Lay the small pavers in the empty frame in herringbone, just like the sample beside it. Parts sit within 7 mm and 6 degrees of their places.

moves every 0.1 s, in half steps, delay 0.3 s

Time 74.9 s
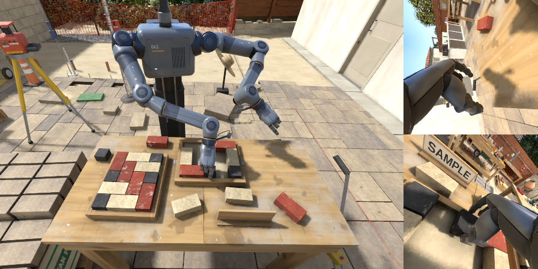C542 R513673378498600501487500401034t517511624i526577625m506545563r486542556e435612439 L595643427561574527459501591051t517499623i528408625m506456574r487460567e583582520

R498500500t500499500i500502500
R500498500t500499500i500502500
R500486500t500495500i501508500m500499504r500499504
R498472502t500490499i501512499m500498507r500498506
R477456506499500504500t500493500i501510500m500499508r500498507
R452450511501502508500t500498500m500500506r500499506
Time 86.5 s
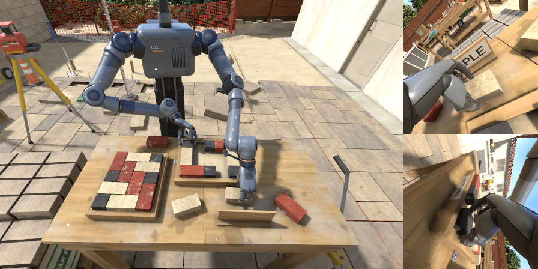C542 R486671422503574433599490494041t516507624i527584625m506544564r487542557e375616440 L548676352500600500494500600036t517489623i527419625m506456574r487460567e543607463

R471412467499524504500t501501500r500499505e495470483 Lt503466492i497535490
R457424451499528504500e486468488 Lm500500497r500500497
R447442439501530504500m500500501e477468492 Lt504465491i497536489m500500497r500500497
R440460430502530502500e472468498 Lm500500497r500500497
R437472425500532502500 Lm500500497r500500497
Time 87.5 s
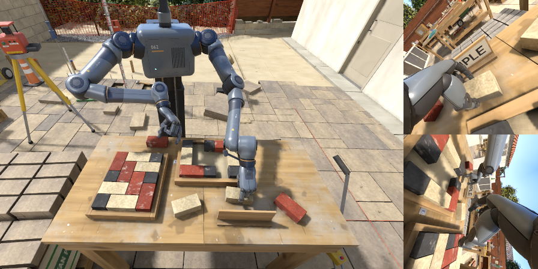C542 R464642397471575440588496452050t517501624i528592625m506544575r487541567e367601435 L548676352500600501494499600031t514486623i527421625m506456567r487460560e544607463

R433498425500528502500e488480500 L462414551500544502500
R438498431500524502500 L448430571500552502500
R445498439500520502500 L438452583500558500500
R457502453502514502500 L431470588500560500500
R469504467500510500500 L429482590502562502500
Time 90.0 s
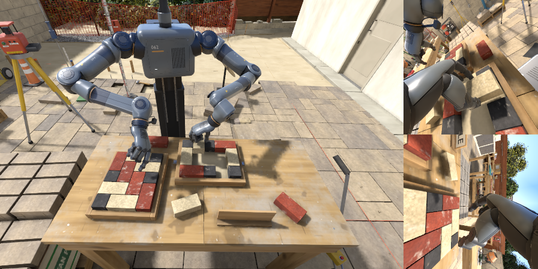C542 R436643367448574458563500422050t517501624i528592625m506544575r487541567e361594436 L501658414499600501599501514032t517486624i526421625m506455563r486457556e570603490

L500506498500502498500
L500508500
L498508500
L498514502
L500516502
L500518502
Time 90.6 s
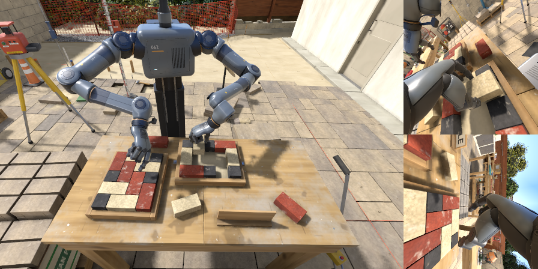C542 R436643367448574458563500422050t517501624i528592625m506544575r487541567e361594436 L501660413499600501599500513032t517486624i526421625m506455563r486457556e570603490

L500518500
L498514502
L497510504
R498498502 L497504506
L497502506
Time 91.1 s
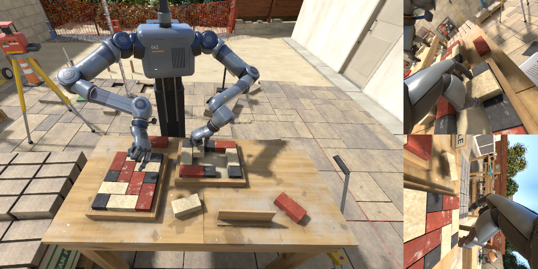C542 R436643367448574458563500422050t517501624i528592625m506544575r487541567e361594436 L501666413499600501599500513032t517486624i526421625m506455563r486457556e569606490

hold
R500500502
hold
hold
L498498502t504473494i498528493
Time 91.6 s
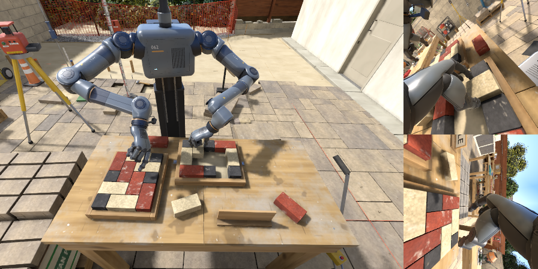C542 R435643367448574458563500422050t517501624i528592625m506544575r487541567e361594436 L501668414499600501599500513032t517486624i526421625m506455563r486457556e568606490

L498498502498500500500t501491499i499510499
Lt500501500i500499500
hold
Lt500501500i500498500
L502498502t500506500i500494500m500501504r500501503
L502488500t500510500i501489500m500502507r500501505
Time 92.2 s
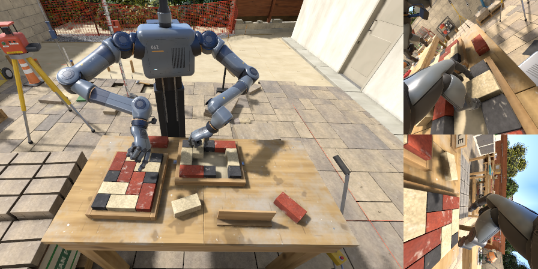C542 R435643367448574458563500422050t517501624i528592625m506544575r487541567e361594436 L501668414500600500599500513035t516488624i527420625m506455563r486457556e568607491

L502472500t501511500i501489500m500502507r500501505
L506444501496500499500t501507500i501494500m500500506r500501505
L515420504490500498500t500503500i500499500m500499505r500501505
L535410508484500497500r500501504
L555414511480500497500m500500502r500501503
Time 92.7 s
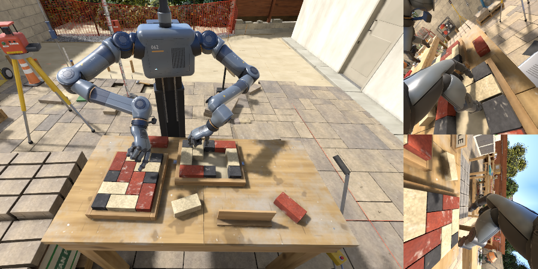C542 R435643367448574458563500422050t517501624i528592625m506544575r487541567e361594436 L501665414500600500599501513047t516497624i528410625m506457569r487458561e569605491

L577428512478500497500e539444563
L593446511476500496500e535440572
L603466512476500496500
L605482513476500496500
L607492513476500496500
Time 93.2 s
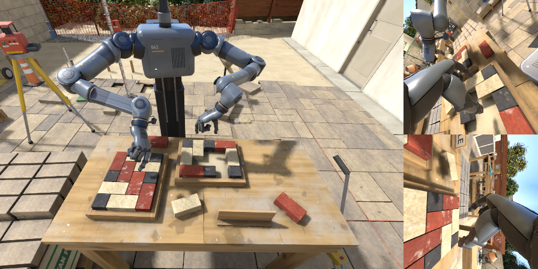C542 R435643367448574458563500422050t517501624i528592625m506544575r487541567e361594436 L512643416502599484599500514051t517500624i528408625m506456574r487460566e578594501

L609498513476500496500
L610502511476500496500
L608502511476500496500e498464548
L604502510478500497500
L596500509481500495500
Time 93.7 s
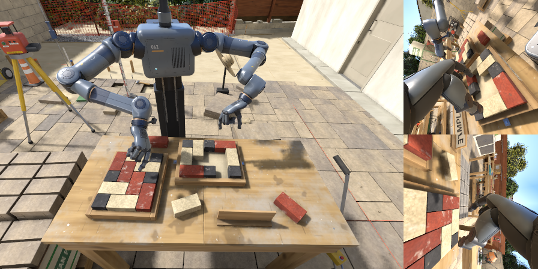C542 R435643367448574458563500422050t517501624i528592625m506544575r487541567e361594436 L541638418505592462599500514051t517500624i528408625m506456575r487460567e583580522

L584502509486502496500
L567502509490502498500
L548504506492500499500
L534506503494498497500e499500506
L518506501
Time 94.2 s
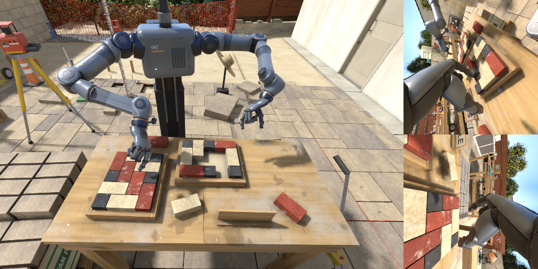C542 R435643367448574458563500422050t517501624i528592625m506544575r487541567e361594436 L568638420507584446599500513051t517500624i528408625m506456575r487460567e582576532

L508502499498500500500
hold
hold
hold
B504500500
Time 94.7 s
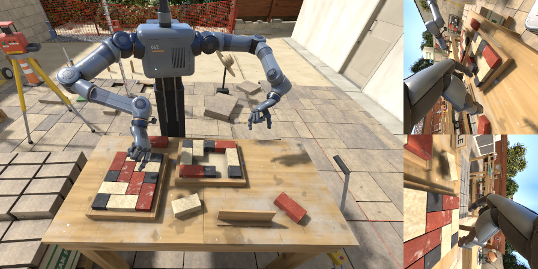C542 R435643367448574458563500422050t517501624i528592625m506544575r487541567e361594436 L576639421508581441599500514051t517500624i528408625m506456575r487460567e582577533

B516500500
B531500500
B544500500
B550500500
B548500500
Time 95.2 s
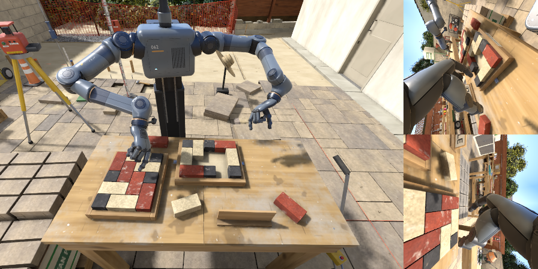C542 R436642366448574458563500422050t517501624i528592625m506544575r487541567e362594434 L577638420508580441599500514051t517500624i528408625m506456575r487460567e582577531

B538500500
B524500500
hold
hold
hold
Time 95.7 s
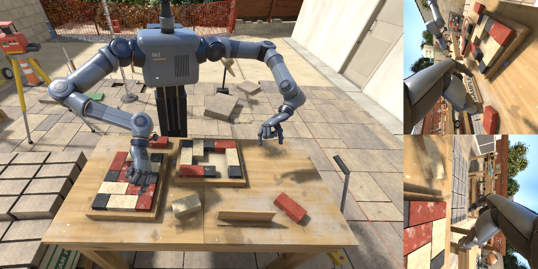C542 R442644340448575459563501422050t517501624i528592625m506544575r487541567e367594411 L583640394508581442599500514051t517500624i528408625m506456575r487460567e588577508

hold
hold
hold
hold
hold
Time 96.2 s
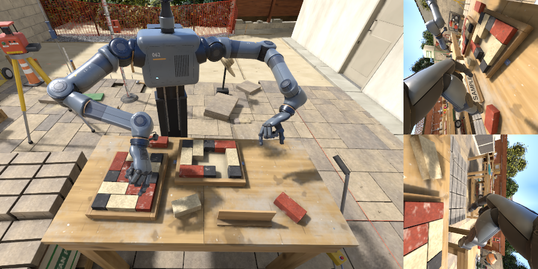C542 R442643340448574458563500422050t517501624i528592625m506544575r487541567e368594409 L583638394508580441599500514051t517500624i528408625m506456575r487460567e589577506

hold
hold
R514502498500502500500
R533500499500504500500
R559498501498508500500
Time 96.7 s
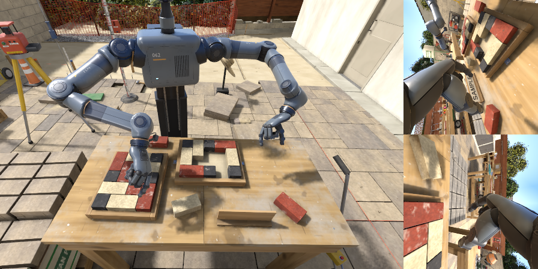C542 R442643340448574458563500422050t517501624i528592625m506544575r487541567e368594409 L583639394508581441599500514051t517500624i528408625m506456575r487460567e589577506

R581498501494514499500
R595500501494518499500
R601502502494520499500e614524467
R599512501492522499500e619520476
R593526501492522501500e621522489
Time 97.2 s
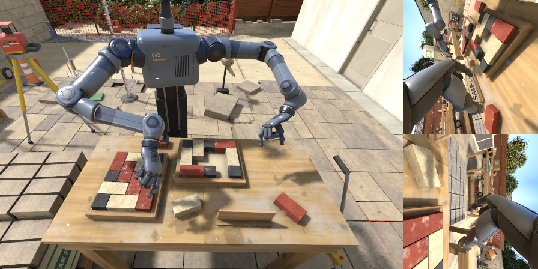C542 R453643339446574460558498418050t517501624i528592625m506544575r487541567e379599404 L583639393508581441599500514051t517500624i528408625m506456575r487460567e589577506

R583544501492522501500e615524504
R571560501492520499500e607524515
R555568501494518499500
R543568499494514499500
R529556498496510499500
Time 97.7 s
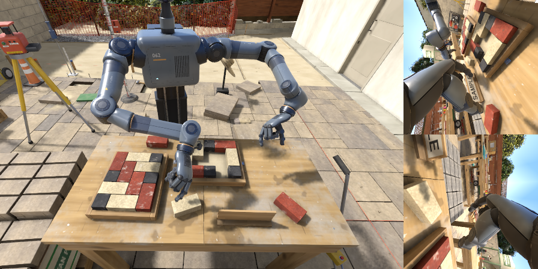C542 R479648340438572468540493409050t517501624i528592625m506544575r487541567e411605399 L583639393508581441599500514051t517500624i528408625m506456575r487460567e589577506

R516540501498506500500
R508524499
R502512500498502500500
R500504500
R500502500
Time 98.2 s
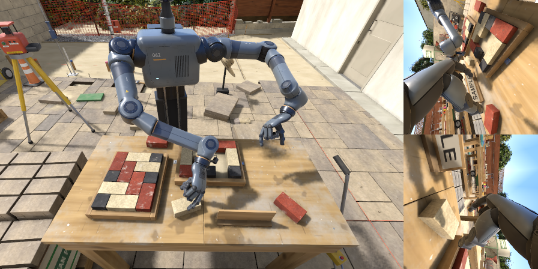C542 R489664340434570473528489405050t517501624i528592625m506544575r487541567e431610406 L583639393508581441599500514051t517500624i528408625m506456575r487460567e589577506

hold
hold
R498510500t500502500i500498500 L504500486500498500500
R498522500502498500500t500504500i500496500 L509500467500494500500
R500534500t500504500 L518500440500488502500
